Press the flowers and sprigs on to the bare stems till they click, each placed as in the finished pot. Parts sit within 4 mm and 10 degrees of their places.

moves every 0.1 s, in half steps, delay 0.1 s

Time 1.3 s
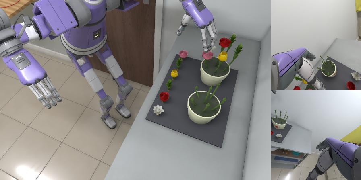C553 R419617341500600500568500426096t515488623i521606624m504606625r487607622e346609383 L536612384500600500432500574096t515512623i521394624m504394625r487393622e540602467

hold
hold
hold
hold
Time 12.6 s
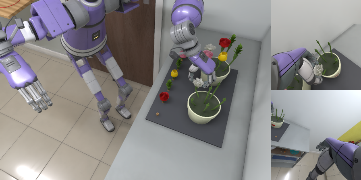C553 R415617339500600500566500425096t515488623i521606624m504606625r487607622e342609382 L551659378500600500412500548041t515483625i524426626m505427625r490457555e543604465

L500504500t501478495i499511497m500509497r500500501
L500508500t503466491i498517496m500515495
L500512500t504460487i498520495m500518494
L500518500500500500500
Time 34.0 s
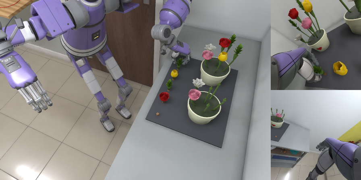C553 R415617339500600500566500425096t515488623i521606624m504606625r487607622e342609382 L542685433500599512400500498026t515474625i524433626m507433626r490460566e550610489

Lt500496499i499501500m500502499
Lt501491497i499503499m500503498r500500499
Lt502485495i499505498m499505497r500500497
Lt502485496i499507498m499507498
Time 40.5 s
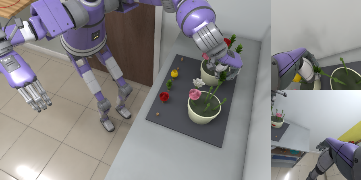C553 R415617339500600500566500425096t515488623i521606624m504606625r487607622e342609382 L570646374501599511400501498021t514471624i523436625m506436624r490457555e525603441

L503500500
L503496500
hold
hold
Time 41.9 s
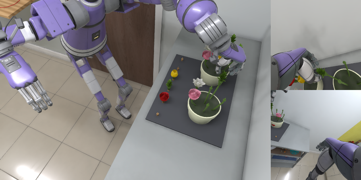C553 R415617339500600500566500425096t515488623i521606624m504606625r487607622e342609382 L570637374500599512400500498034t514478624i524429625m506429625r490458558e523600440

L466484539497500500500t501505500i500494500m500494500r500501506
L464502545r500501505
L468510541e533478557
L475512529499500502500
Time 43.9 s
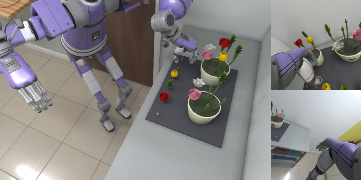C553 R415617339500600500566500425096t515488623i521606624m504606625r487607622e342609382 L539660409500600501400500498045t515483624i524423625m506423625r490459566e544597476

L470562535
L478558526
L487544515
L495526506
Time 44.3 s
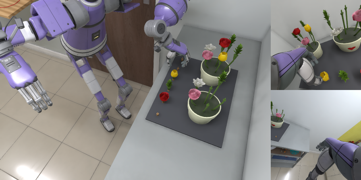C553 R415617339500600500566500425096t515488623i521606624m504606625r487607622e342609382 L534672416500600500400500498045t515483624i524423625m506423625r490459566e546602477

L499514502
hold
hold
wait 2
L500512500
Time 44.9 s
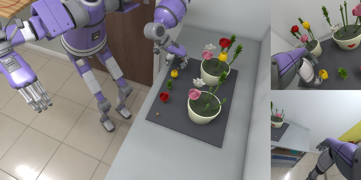C553 R415617339500600500566500425096t515488623i521606624m504606625r487607622e342609382 L533675416500600500400500498045t515483624i524423625m506423625r490459566e546604476

L501526498
L501542498
L500550500
L499546502
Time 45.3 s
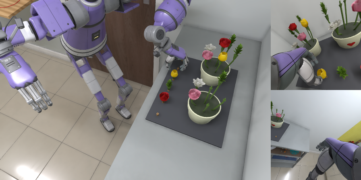C553 R415617339500600500566500425096t515488623i521606624m504606625r487607622e342609382 L534679416500600500400500498045t515483624i524423625m506423625r490459566e547607475

L500532500
L502516501
hold
hold
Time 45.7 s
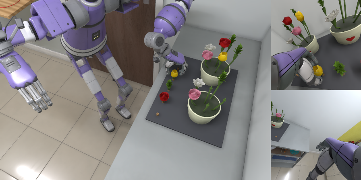C553 R415617339500600500566500425096t515488623i521606624m504606625r487607622e342609382 L534687416500600500400500498045t515483624i524423625m506423625r490459566e547611474

L500500500t500497500i500503500m500503500
Lt500495500i500505500m500505500
Li500505500
Lt500496500i500505500m500505500
Lt500497500i500505500m500505500
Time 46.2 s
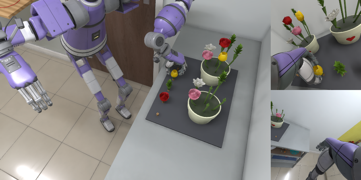C553 R415617339500600500566500425096t515488623i521606624m504606625r487607622e342609382 L534687416500600500400500498037t515479624i524427625m506427625r490459566e547611474

Lt500497500i500505500m500505500
Lt500496500i500505500m500505500
Lt500501500i499500500m500505500
Lt500499500i500501500m501500500
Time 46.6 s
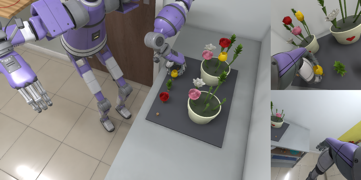C553 R415617339500600500566500425096t515488623i521606624m504606625r487607622e342609382 L534687416500600500400500498030t515477624i524432626m506433625r490459566e547611474

Lt500493499i499503499m500502499r500500499
Lt501487497i499506498m500503498r500500497
Lt501489498i499505499
Lt501490498i500506499m500505498r500500497
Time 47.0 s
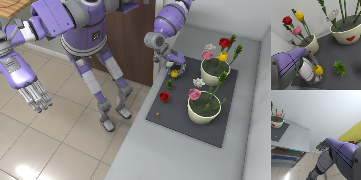C553 R415617339500600500566500425096t515488623i521606624m504606625r487607622e342609382 L534687416500600500400500498028t515476624i523433625m506434625r490459565e547611474

Lr500500497
Lt500490498i499507499
Lm500505499r500500497
Lt501489498m500505499
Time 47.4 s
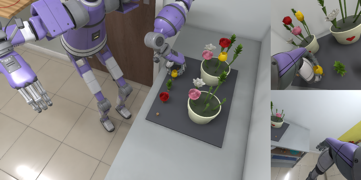C553 R415617339500600500566500425096t515488623i521606624m504606625r487607622e342609382 L534687416500600500400500498025t515475624i524434625m506435625r490459561e547611474

L500498500t501488497m500506498r500499497
L500484500i500506498
L500468497r500499498e496474507
L502444491i499507498r500499498
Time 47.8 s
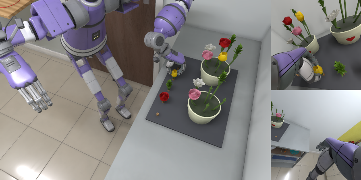C553 R415617339500600500566500425096t515488623i521606624m504606625r487607622e342609382 L534686416500600500400500498024t515474624i523435626m507435625r490458558e547610474

L504426483t501488497m499506498
L509414468500506500500
L512412455500514500500r500499500
L515418449500518500500t501487497
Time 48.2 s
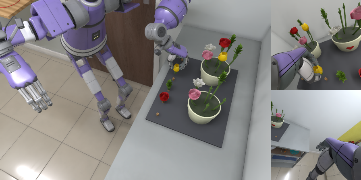C553 R415617339500600500566500425096t515488623i521606624m504606625r487607622e342609382 L535671413500600500400500499023t515473624i523436625m506436625r490457556e546602475

L515432449500516500500
L511452459500514500500
L508470472500510500500
L506482481498506499500
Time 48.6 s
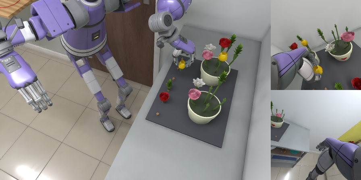C553 R415617339500600500566500425096t515488623i521606624m504606625r487607622e342609382 L538657403500600501401500511022t515473624i523436625m506436625r490457556e543596473

L506484484498506499500
L508476475500508500500
L513462461499512502500
L517450441499518502500
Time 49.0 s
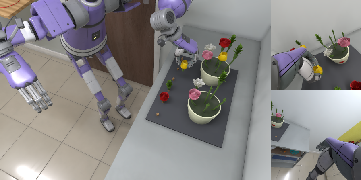C553 R415617339500600500566500425096t515488623i521606624m504606625r487607622e342609382 L539652398500600500401500516022t515473624i523436625m506436625r490457556e542595472

L520442428498522499500
L524442417498526499500e474482459
L525448413498530499500
L525460416498530499500
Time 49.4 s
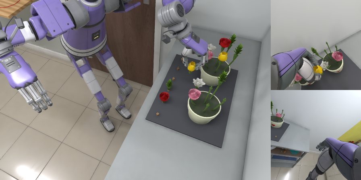C553 R415617339500600500566500425096t515488623i521606624m504606625r487607622e342609382 L543641384500600500405500531022t515473624i523436625m506436625r490457556e538592465

L523470425498528499500
L518482442498522499500
L511492459498516499500
L508498472500510500500
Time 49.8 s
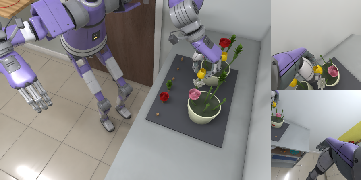C553 R415617339500600500566500425096t515488623i521606624m504606625r487607622e342609382 L548634368500600500413500549022t515473624i523436625m506436625r490457556e533592456

L507498477500508500500
L509498465498510499500
L515498449498512499500
L519504435500514500500
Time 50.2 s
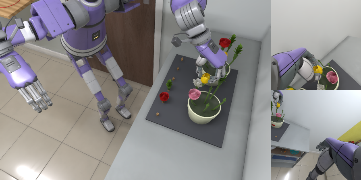C553 R415617339500600500566500425096t515488623i521606624m504606625r487607622e342609382 L550633362500600500417500556022t515473624i523436625m506436625r490457556e531594451

L519512432500512500500
L512522452498508499500
L507524477
L505516494
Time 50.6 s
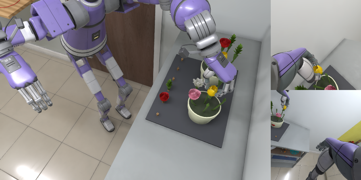C553 R415617339500600500566500425096t515488623i521606624m504606625r487607622e342609382 L553636350500600501422499562023t515473624i523435625m506436625r490457556e521600439

hold
hold
hold
L500500500
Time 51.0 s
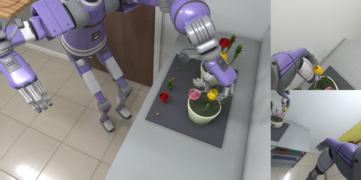C553 R415617339500600500566500425096t515488623i521606624m504606625r487607622e342609382 L554638349500600500422500563025t515475624i523434626m506435625r490457556e521601438

hold
hold
L500502500
L500508500
L500512500
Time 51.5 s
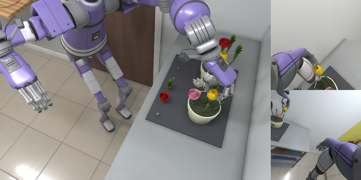C553 R415617339500600500566500425096t515488623i521606624m504606625r487607622e342609382 L554638349500600500422501563026t515476624i524434626m506435625r490457556e521601438

L500512500
L500512500
L500512500
L500512500
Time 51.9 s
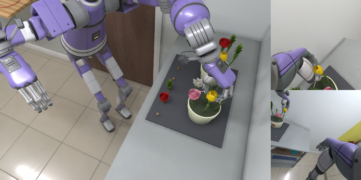C553 R415617339500600500566500425096t515488623i521606624m504606625r487607622e342609382 L554640349501600500422501562027t515476625i524434626m506435625r490457556e522602439

L498512499
L498512499
L500512500
L502512501
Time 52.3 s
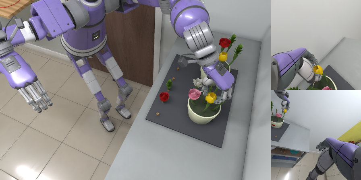C553 R415617339500600500566500425096t515488623i521606624m504606625r487607622e342609382 L553643349500600500422500563027t515476625i524434626m506435625r490457556e523603439

L500510500
L500506500
hold
L500502500
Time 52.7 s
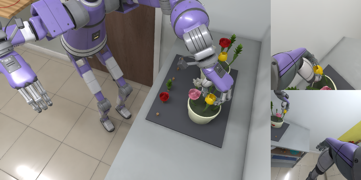C553 R415617339500600500566500425096t515488623i521606624m504606625r487607622e342609382 L554645349500600500422501563027t515476625i524434626m506435625r490457556e524604439

hold
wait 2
L500504500t502475492i499513496m500511496r500501501
L500506500t504464486i498519493m500516493
L500512500t504463485m499517493
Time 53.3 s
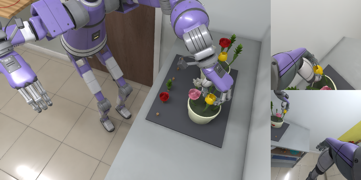C553 R415617339500600500566500425096t515488623i521606624m504606625r487607622e342609382 L554645349501600500422501563026t515475624i524434626m506435625r490457556e524604439

L500518500i497520493r500499499
L500524500502500501500t505463485m499518492
L501530498
hold
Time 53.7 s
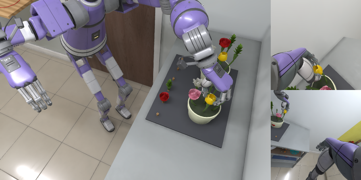C553 R415617339500600500566500425096t515488623i521606624m504606625r487607622e342609382 L553645349501600499422501562025t514474624i525434625m505435625r490457556e524604440

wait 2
L501532498t506455478i495524490m500522489
L501536498t507453476i495525490m500523489
L500540500i496526490
L500542500
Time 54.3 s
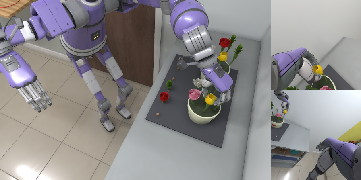C553 R415617340500600500566500425096t515488623i521606624m504606625r487607622e342609382 L553645349501600499422501562025t515475624i523434625m509435625r490456556e524604439

L500544500
hold
hold
L501534498
L501524498
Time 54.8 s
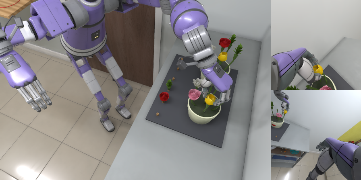C553 R415617340500600500566500425096t515488623i521606624m504606625r487607622e342609382 L553646349501600498422502562025t515474624i524434625m510435625r490456556e524604440

L500514497
L498504499
L498500499
L498496499
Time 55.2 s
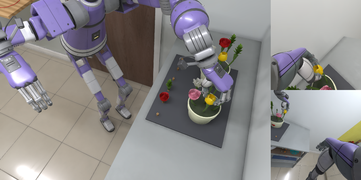C553 R415617339500600500566500425096t515488623i521606624m504606625r487607622e342609382 L554645349500600500422500562025t515475624i524434625m510435625r490456556e524604439

hold
hold
L498496499
hold
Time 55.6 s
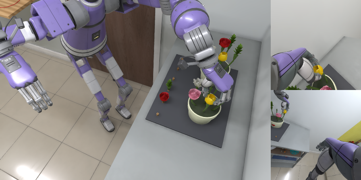C553 R415617339500600500566500425096t515488623i521606624m504606625r487607622e342609382 L554645349500600500422500562025t515475624i524435626m510435625r490456556e524604439

hold
L498498499t503473491i498513496m497513495
Lt500499500i500500501m500501500
Lt500501500i500499500m501499500
Lt500501500i499499500m501498500
L498500499t500501499i500498499m501498499
L498496499t501501499i500497499m500498499
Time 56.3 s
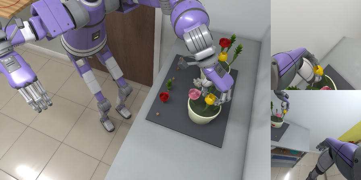C553 R415617339500600500566500425096t515488623i521606624m504606625r487607622e342609382 L554645349500600500422500563030t514478625i524433626m510433626r490456556e524604439

L500484500t501506500i500492500m499492500r500502504
L500470503m499492500r500503506
L495452512t500504500m497494500r500503507
L488442524t500499500i499500500m497500500r500501505
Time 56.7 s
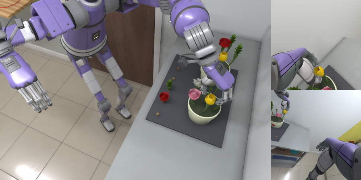C553 R415617339500600500566500425096t515488623i521606624m504606625r487607622e342609382 L553641349500600500422500563042t515482624i524426626m509426625r490459559e523602439

L478460541496494502500r500500504
L472486557493490505500t500498500
L476502553493490505500r500500502
L482506537497492503500
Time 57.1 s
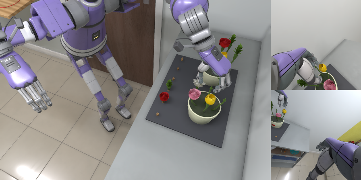C553 R415617339500600500566500425096t515488623i521606624m504606625r487607622e342609382 L549633357499600497420501560041t515482624i523426626m507425625r490460565e529596448

L486508522500494503500
L489508519497496503500
L485514532495494503500
L477520549493490505500
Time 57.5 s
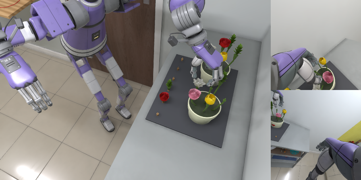C553 R415617339500600500566500425096t515488623i521606624m504606625r487607622e342609382 L546635363498600495417501556041t515481624i523426626m506426625r490460566e533595455

L467532566492484506500e530494557
L459542575492482506500
L460546574492484506500
L465546565492488506500
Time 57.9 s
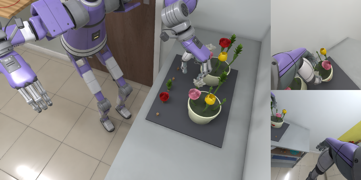C553 R415617339500600500566500425096t515488623i521606624m504606625r487607622e342609382 L539641375495599488412502547041t515481624i523426626m506426625r490460566e540594466

L477538549496490505500
L483528533497494503500
L489518519499496502500
L491516516499496502500
